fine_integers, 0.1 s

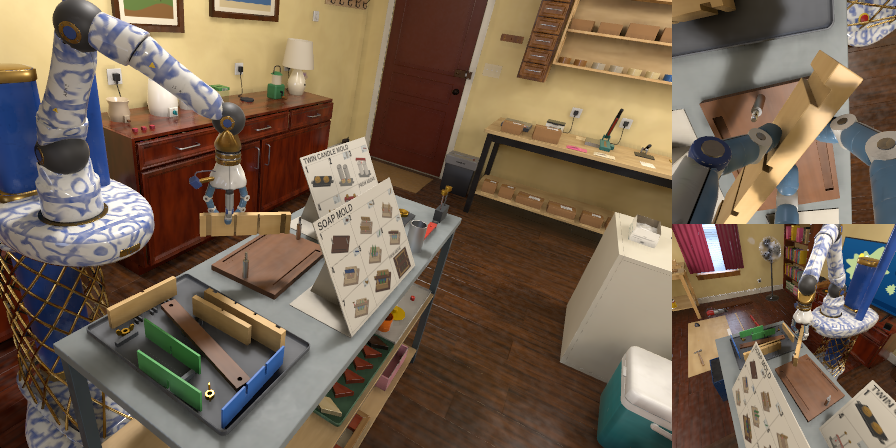R 439 176 1039, 0 -1 -100, -76 65 -1, 30, tips 0 -10 148, 23 18 147, -24 17 147. Base. Camera 1097 -512 1549, -40 79 -47, 85 51 13
43946,17555,103866,-13168,28519,-93,2953,0,-1014,14770,2290,1760,14713,-2373,1714,14707,0,0,0

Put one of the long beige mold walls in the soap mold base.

42401,21353,103883,-16908,26517,11,1454,0,1750,12921,1514,-304,14040,-1589,-261,14034,13,0,0
